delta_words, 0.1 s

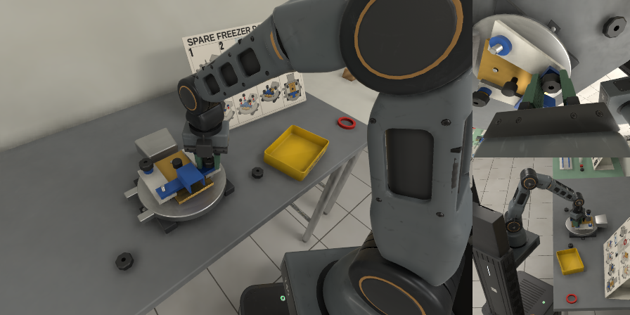R -59 431 413, 0 100 0, 100 0 -5, 30. Base. Camera 529, 1 71 70, 100 -2 0

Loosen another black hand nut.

R up 3 tipaway 0 open 15
